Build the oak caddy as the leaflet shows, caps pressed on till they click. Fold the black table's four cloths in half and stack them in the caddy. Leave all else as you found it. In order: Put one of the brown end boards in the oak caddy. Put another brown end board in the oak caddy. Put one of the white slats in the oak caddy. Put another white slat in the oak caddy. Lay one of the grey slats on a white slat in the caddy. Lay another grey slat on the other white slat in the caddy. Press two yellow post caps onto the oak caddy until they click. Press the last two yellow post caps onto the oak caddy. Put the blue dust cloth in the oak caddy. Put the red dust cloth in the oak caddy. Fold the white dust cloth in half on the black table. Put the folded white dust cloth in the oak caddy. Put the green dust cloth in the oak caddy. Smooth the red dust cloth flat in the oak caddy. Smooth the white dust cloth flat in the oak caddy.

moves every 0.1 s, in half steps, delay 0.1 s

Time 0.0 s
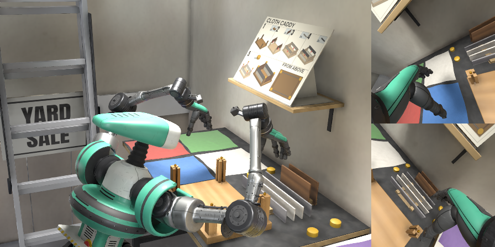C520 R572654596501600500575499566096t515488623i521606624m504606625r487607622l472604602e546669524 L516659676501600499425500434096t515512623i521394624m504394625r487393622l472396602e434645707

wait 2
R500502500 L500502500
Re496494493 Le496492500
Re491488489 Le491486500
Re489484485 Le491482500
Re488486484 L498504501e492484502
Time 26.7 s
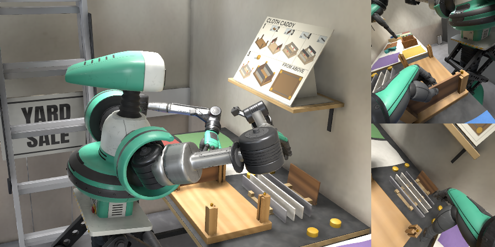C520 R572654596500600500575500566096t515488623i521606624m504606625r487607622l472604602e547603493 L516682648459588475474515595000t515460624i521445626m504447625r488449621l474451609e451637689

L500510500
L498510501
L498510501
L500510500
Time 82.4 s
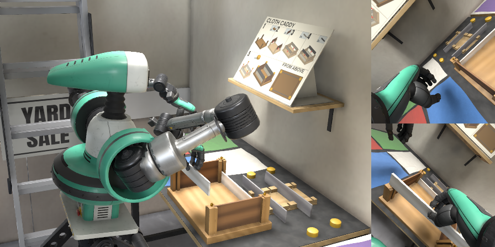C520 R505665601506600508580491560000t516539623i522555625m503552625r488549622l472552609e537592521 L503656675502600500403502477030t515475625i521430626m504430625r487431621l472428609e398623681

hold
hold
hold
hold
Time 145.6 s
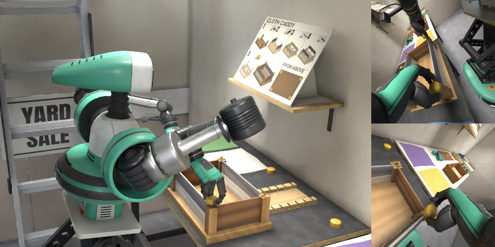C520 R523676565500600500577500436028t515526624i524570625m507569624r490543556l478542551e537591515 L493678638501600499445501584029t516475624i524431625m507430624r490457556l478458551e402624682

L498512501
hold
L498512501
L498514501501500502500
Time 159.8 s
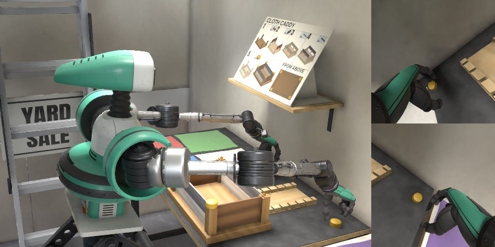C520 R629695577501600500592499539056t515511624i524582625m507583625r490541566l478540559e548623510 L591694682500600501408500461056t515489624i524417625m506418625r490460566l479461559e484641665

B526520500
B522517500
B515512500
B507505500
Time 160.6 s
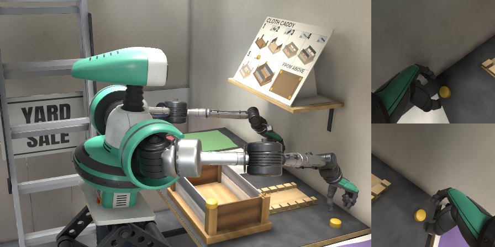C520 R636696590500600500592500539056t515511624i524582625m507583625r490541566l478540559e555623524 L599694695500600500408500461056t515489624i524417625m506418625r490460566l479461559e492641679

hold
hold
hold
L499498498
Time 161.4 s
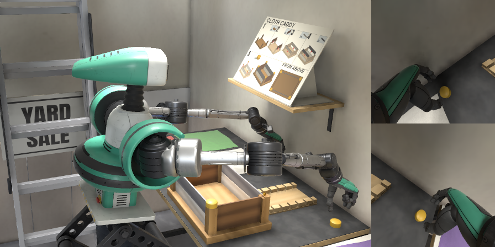C520 R636696591500600500592500539056t515511624i524582625m507583625r490541566l478540559e555623524 L599695696500600500408500461056t515489624i524417625m506418625r490460566l479461559e492641679

R498516501 L499516498
R498520501 L497522499
R498522501 L498522501
R500522500 L500520500
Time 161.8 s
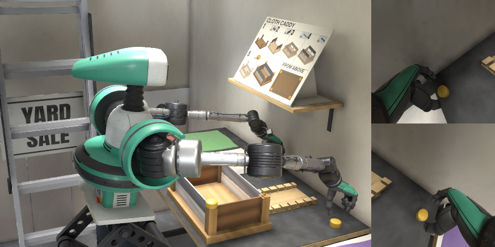C520 R636700591500600500592500539056t515511624i524582625m507583625r490541566l478540559e555624525 L599699696500600500408500461056t515489624i524417625m506418625r490460566l479461559e492643679

R500516500 L500514500
R500508500 L500510500
R497504499 L499504498
hold
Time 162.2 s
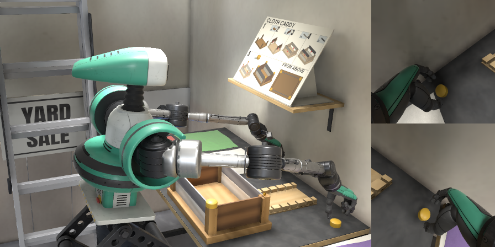C520 R636703591500600500592500539056t515511624i524582625m507583625r490541566l478540559e555626526 L599702696500600500408500461056t515489624i524417625m506418625r490460566l479461559e492644678

hold
hold
R500500500t500504500i500496500m500495500 L500502500t500496500i500504500m500504500
R500504500t501508500m500497500 L500504500t500492500i499504500
R500508500t500502500i500499500m500499500 L499508498t500498500i500501500m500501500
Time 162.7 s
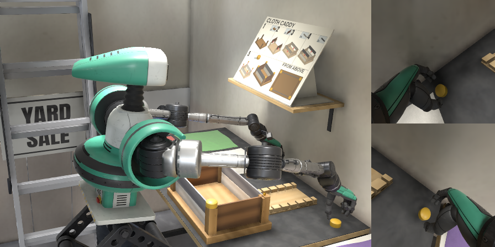C520 R636703591500600500592500539052t515513624i524580625m507581625r490541566l478540559e555626526 L599702696500600500408500461053t515487624i524419625m506419625r490460566l479461559e492644678

R500510500t500504500i500498500m500498500 L499510498t500495500i500503500m500503500
R498510501t500499500i500499500m500498500 L498510501t500501500i500501500m500501500
R498510501 L498510501
R499510498 L498510501499500498500
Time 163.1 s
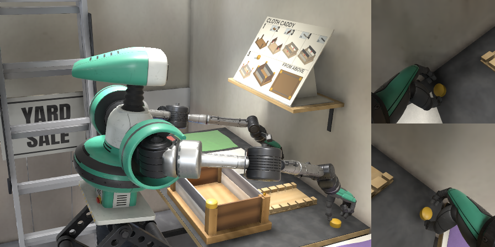C520 R636706591500600500592500539047t515516624i524578625m506578625r490541566l478540559e555627527 L599704696500600500408500461046t515483624i524422625m506422625r490460566l479461559e492645677

R499510498t500499500 L499510498
R500510500 L500510500
R500510500 L500510500
R500510500 L500510500
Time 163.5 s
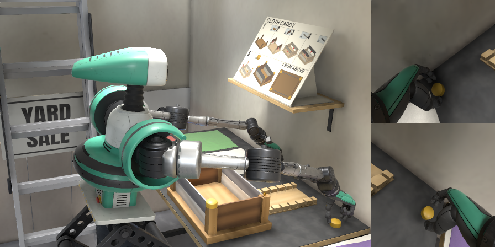C520 R636708591500600500592500539048t515515624i524578625m506578625r490541566l478540559e555629527 L599707696500600500408500461048t515485624i524422625m506422625r490460566l479461559e492646677

R498510501 L497510499
R498510501 L497510499
R500508500 L498510501
R500506500 L500508500
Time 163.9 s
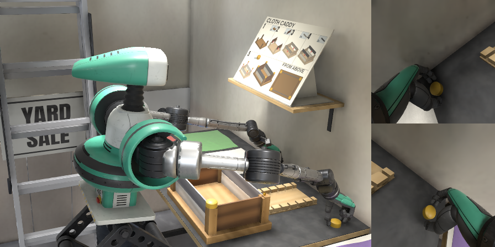C520 R636711591500600500592500539048t515515624i524578625m506578625r490541566l478540559e555630528 L598709696500600500408500461048t515485624i524422625m506422625r490460566l479461559e492647676

R500504500
hold
hold
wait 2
Rt500504500i500496500m500496500 Lt500496500i500505500m500504500
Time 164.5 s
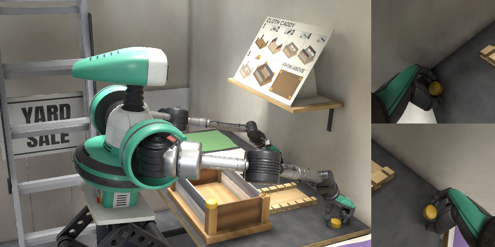C520 R636711591500600500592500539048t515515624i524578625m506578625r490541566l478540559e555631528 L598710696500600500408500461048t515485624i524422625m506422625r490460566l479461559e493648675

Rt500510500i500490500m500491500 Lt500490500i500510500m500510500
Rt500512500i500488500m500489500 Lt500488500i500512500m500512500
Rt500511500i500489500m500489500 Lt500489500i500508500m500511500
Rt500499500i500499500m500501500 Lt500497499i500502499m500501499
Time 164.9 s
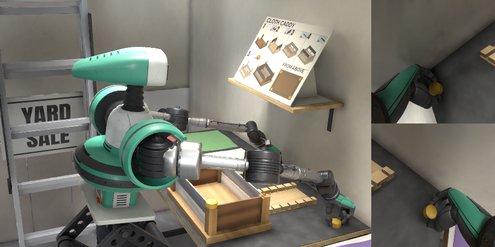C520 R636711591500600500592500539033t515522625i524570626m506569625r490541566l478540559e555631528 L598710696500600500408500461033t515478625i524430626m506430626r490460566l479461559e493648675

Rt501513497i499494498m500497498r500500499 Lt502481494i499508497m500507496r500500498l500499498
Rt503528491i498487496m499490495r500500497l501500498 Lt504466488i498516495m500514493r500500497l501500497
Rt505540483i497480493m499482492 Lt504461484i497520494m499518492l501500497
Rt505538484r500500497l501501497 Lr500500497l501499498
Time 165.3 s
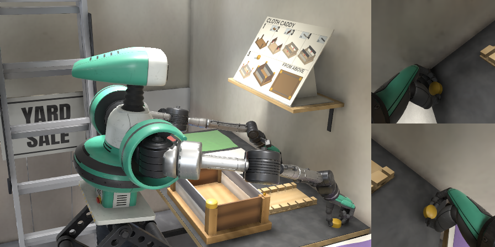C520 R636711591500600500592500539030t515524624i524570626m506569624r490541564l479540558e555631528 L598710696500600500408500461030t515476624i524431625m506431625r490460564l479461557e493648675

Rt505538484i497478493m499481493r500500497 Lt504462484i497521493m499520492r500500497l501500498
Rl500500498 Ll500500498
Rr500500497l500500498 Lr500500497l500500498
hold
Rt504537485r500501497l500501498 Lr500499497l500499498
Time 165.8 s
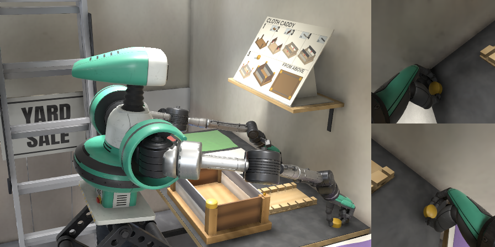C520 R636711591500600500592500539029t515525624i524569625m505568625r490541560l479540555e555631528 L598710696500600500408500461029t515475624i524431625m505431625r491460560l479460554e493648675

Rt504536485i497479493m501483493l500501498
Rt503535486i497480494m501483494r500501498l500501498 Lt504463485m500519493l500499498
Rm500484494r500501498l500501498 Lt504464486r499499499
R499496498t504538484i498479493m499482493 L500494500t504463484r499499499l500499499
R499486498i498478493r499501499 L500486500
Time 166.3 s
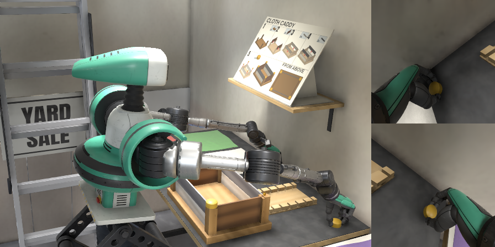C520 R636711591500600500592500539029t515525624i524569625m506569625r490542557l478542552e555631528 L598710696500600500408500461029t515475624i524431625m505431625r490459557l479459552e493648675

R500472500i497478493 L500472500
R498458501501500502500t504538484 L497458499t504462484i497521493m501520492r500499499
R493448499 L491448496
R482444496 L482444489
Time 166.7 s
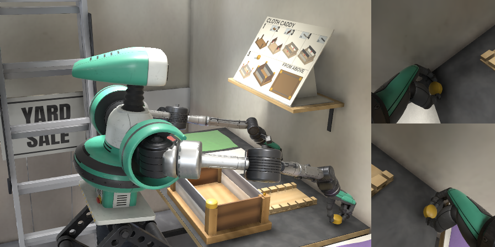C520 R636706591500600500592500539029t515525624i524569625m506568625r490542556l478542551e555628526 L598705696501600500408501461029t515475624i524431625m505431625r490458557l478458551e492646678

R469446497 L471446482e468478541
R456452495 L459454475499500503500
R449458494 L451462470
R446466494 L449468467
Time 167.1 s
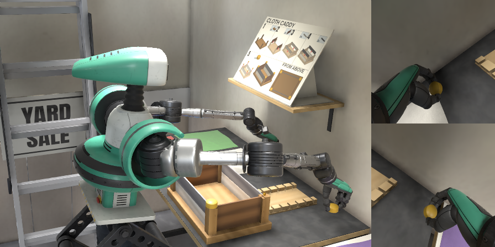C520 R630695590500600500592500539029t515525624i524569625m506568625r490542556l478542551e554620519 L593693692500600500408500461029t515475624i524432625m507431625r490458556l478458551e485642686

R443470493 L447472467
R442470494e488474466 L447472467
R442468495e485474465 L449470467
R442468495e485478469 L449468467e483498514
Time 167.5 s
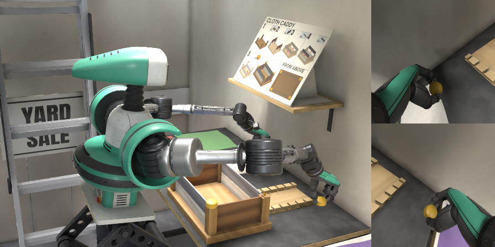C520 R617687589500600500592500539029t515525624i524569625m506568625r490542556l478542551e552614509 L581687685500600501408500461029t515475624i524432625m507431625r490458556l478458551e475641693

R442470495 L449470467e468486520
R443466497 L451468466
R442470498 L449470467
R442468498 L451468466
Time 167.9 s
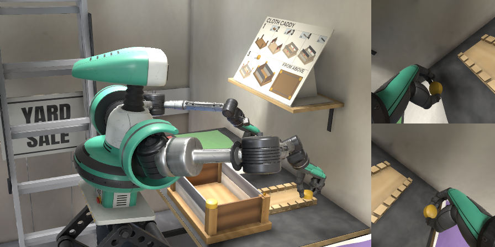C520 R605681588500600500592500539029t515525624i524569625m506568625r490542556l478542551e548610502 L570680678500600501408500461029t515475624i524432625m507431625r490458556l478458551e467638698

R443470497 L452468467498500501500
R442472495 L452470467
R440476495 L449472467
R438482496 L446478464
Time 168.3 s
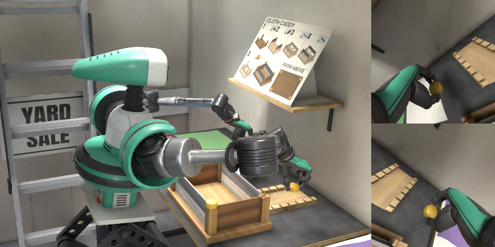C520 R592674587500600500592500540029t515525624i524569625m506568625r490542556l478542551e545608496 L559673670500600500408500461029t515475624i524432625m507431625r490458556l478458551e461636700

R435490495e488494482 L444488465
R437500494e488494484 L445498467
R442506494 L446504468
R448510493 L453510474498500501500
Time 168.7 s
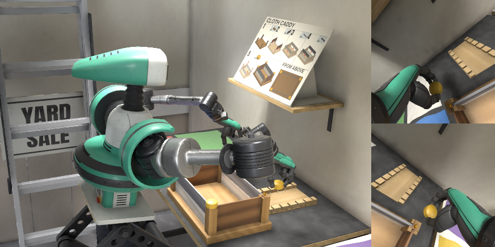C520 R578672585500600500592500540029t515525624i524569625m506568625r490542556l478542551e542607492 L547670663500600501408500461029t515475624i524432625m507431625r490458556l478458551e455635702

R460508495 L463508479
R473508497 L474506487
R485504497 L484504493
R493502499 Lt505462483r500499500
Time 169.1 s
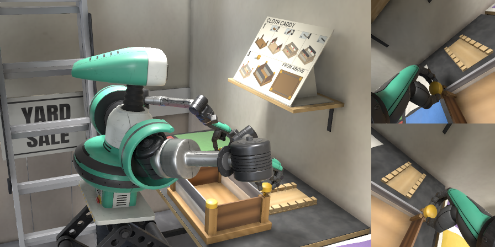C520 R569674584500600500592500540029t515525624i524569625m506568625r490542556l478542551e541608490 L539672658500600500408500461029t515475624i524432625m507431625r490458556l478458551e451636703

hold
hold
R500498500
hold
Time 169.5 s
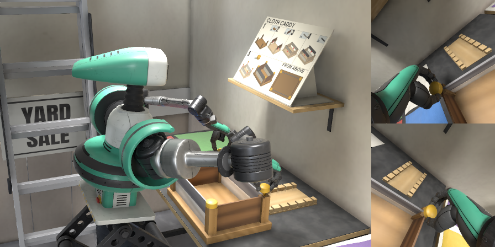C520 R568674584500600500592500540029t515525624i524569625m506568625r490542556l478542551e541608490 L538673658500600500408500461029t516475624i524432625m507431625r490457556l478458551e450636703

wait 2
R502500499 L500502500
R503502501 L502506499
R503506501 L502508499
R503506501 L503508501
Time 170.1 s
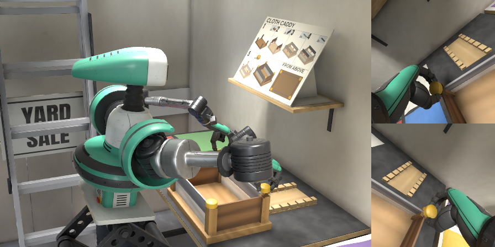C520 R569674584500600500592500540029t515525624i524569625m506568625r490542556l478542551e541608490 L538674658500600500408500461029t516475624i524432625m507431625r490457556l478458551e451636703

R502506499 L500506500
R499504498 L500504500
R499504498 L500504500
R500504500 L500504500e498494501
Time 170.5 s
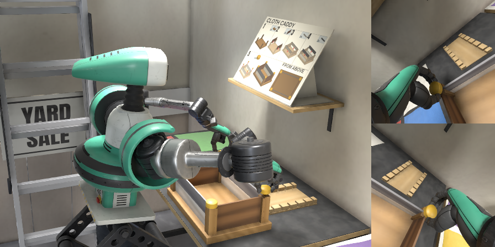C520 R569676584500600500592500540029t515525624i524569625m506568625r490542556l478542551e541608490 L539675658500600500408500461029t516475624i524432625m507431625r490457556l478458551e451637703

L498504501
R500502500 L498502501
R500504500 L499502498
L500502500
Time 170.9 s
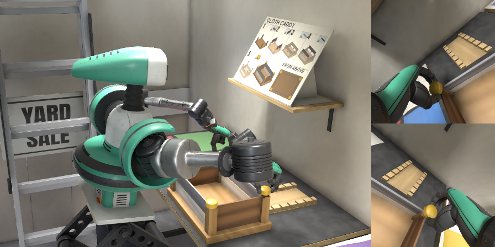C520 R569677584500600500592500540029t515525624i524569625m506568625r490542556l478542551e541608490 L539676658500600500408500461029t516475624i524432625m507431625r490457556l478458551e450636703

R500502500 L500502500t506462484m498520491
R498502501 L500502500
R497504499 L500502500
L500504500
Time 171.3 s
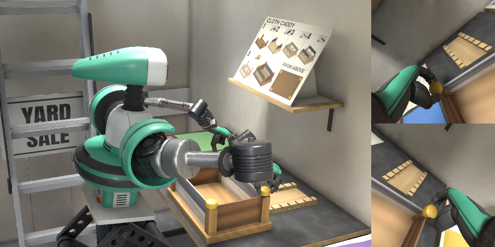C520 R569677584500600500592500540029t515525624i524569625m506568625r490542556l478542551e542609490 L539676658500600500408500461029t518476624i524431625m506432625r490457556l478458551e450636703

R500502500
R500502500 L499502498t502461484m500518493
R500504500 L499504498
hold
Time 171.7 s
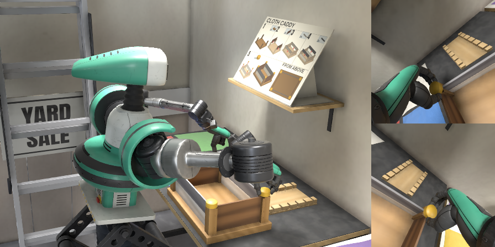C520 R569678584500600500592500540029t515525624i524569625m506568625r490542556l478542551e542609490 L539677658500600500408500461029t518476624i524431625m506432625r490457556l478458551e450636703

R500502500 L500502500
Lt502462484
hold
hold
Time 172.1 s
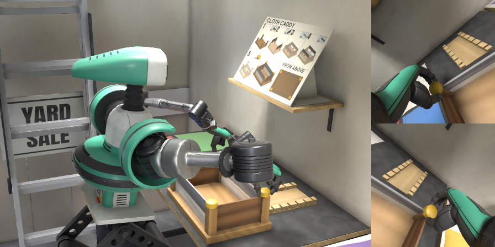C520 R569678584500600500592500540029t515525624i524569625m506568625r490542556l478542551e542609491 L539678658500600500408500461029t517476624i524431625m506432625r490457556l478458551e450637703

hold
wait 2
R500502500 Lt501462484
hold
hold
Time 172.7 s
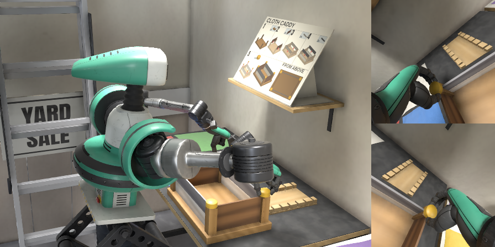C520 R569679584500600500592500540029t515525624i524569625m506568625r490542556l478542551e542609491 L539678658500600500408500461029t516476624i524432625m506432625r490457556l478458551e450637703

hold
L500502500
hold
L500504500
L500506500
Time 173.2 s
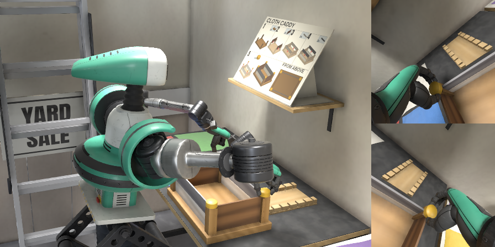C520 R569679584500600500592500540029t515525624i524569625m506568625r490542556l478542551e542609491 L539678658500600500408500461029t515475624i524432625m506431625r490457556l478458551e450637703

hold
L498508501
L498510501
hold
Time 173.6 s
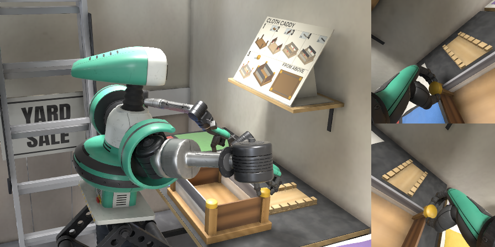C520 R569679584500600500592500540029t515525624i524569625m506568625r490542556l478542551e542609491 L539678658500600500408500461029t515475624i524432625m506431625r490457556l478458551e450637703

L498512501
L500514500
L498514501
L498516501
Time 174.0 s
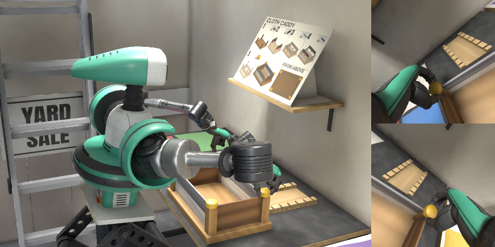C520 R569679584500600500592500540029t515525624i524569625m506568625r490542556l478542551e542609491 L539678658500600500408500461029t514475624i524432625m506431625r490457556l478458551e450637703

hold
L498518501
L498518501
L498518501t506462484
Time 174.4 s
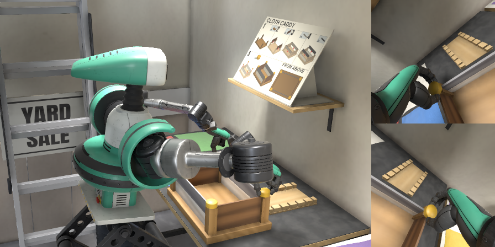C520 R569679584500600500592500540029t515525624i524569625m506568625r490542556l478542551e542609491 L539678658501600500408501461028t514475624i524432625m507432625r490457556l478458551e450637703

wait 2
L498520501
hold
L498522501
Rt504538484i497477492m500481492
L498524501
hold
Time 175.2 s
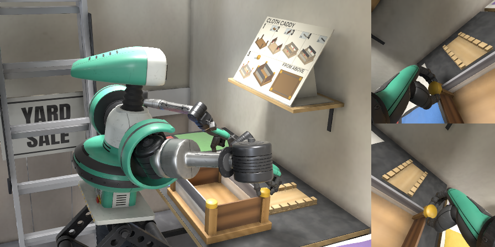C520 R569678584500600500592500540029t515525624i524569625m506568625r490542556l478542551e542609491 L539679658501600500408501461028t514475624i524432625m507432625r490457556l478458551e450637703

hold
L498526501
hold
hold
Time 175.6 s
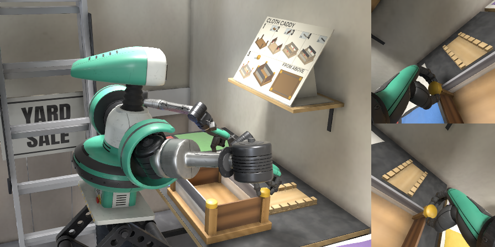C520 R569678584500600500592500540029t515525624i524569625m506569625r490542556l478542551e542609491 L539679658501600500408501461028t514475624i524433625m507432624r490457556l478458551e450637703

L498528501
hold
L498528501
L498528501
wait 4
R501504502
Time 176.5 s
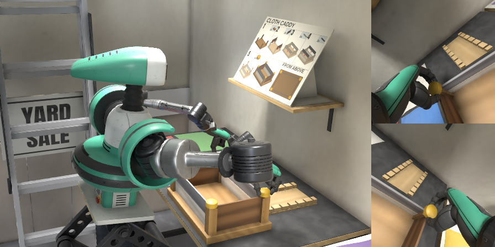C520 R569678584500600500592500540029t515525624i524569625m506569625r490542556l478542551e542609491 L539679658501600500408501461028t514475624i524433625m507432624r490457556l478458551e450637703

R501506502
R502508499
hold
R502508499
R503510501
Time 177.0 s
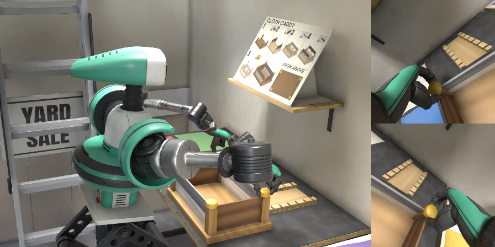C520 R569679584500600500592500540029t515525624i524569625m506568625r490542556l478542551e542609491 L539679658502600500408501461028t514475624i524433625m507432624r490457556l478458551e450637703

R501512502
hold
R502512499
R502514499
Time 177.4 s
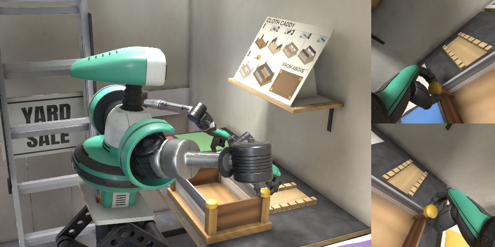C520 R569679584500600500592500540028t514525624i524569625m506568625r490542556l478542551e542609491 L539679658502600500408501461028t514475624i524433625m507432624r490457556l478458551e450637703

hold
R502516499
R502518499
hold
R502518499
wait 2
R502520499
hold
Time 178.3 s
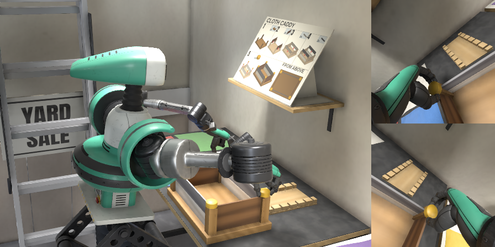C520 R569679584500600501592499540028t514525624i524568625m506568625r490542556l478542551e542610491 L539679658502600500408502461028t514475624i524433625m507432624r490457556l478458551e450637703

Rt505538484i498479494
R502522499
hold
R502524499
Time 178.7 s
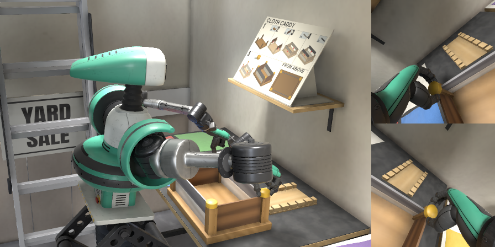C520 R569679584501600501592499539028t514525624i525568625m506568624r490542556l478542551e542610491 L539679657502600500408502461028t514475624i524433625m507432624r490457556l478458551e450637703

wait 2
R502520499 L498524501
R502516499 L498522501
R502514499 L498518501
R500512500 L498516501
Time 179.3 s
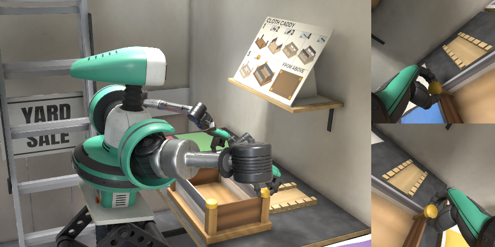C520 R569679584500600501592499539028t514525624i526568625m506568624r490542556l478542551e542610491 L539679658501600500408501461028t514475624i524433625m507432624r490457556l478458551e450637703

R500510500 L498514501
R500508500 L498510501
R500504500 L498508501
R500502500 L498504501
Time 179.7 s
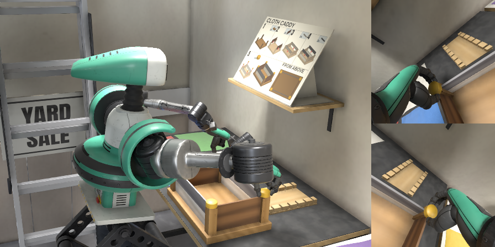C520 R569679584500600500592500539028t514525624i526568625m506568625r490542556l478542551e542610491 L539679658501600500408501461028t514475624i524432625m507432625r490457556l478458551e450637703

R500500500 L498502501
R500498500 L498500501
hold
L498500501
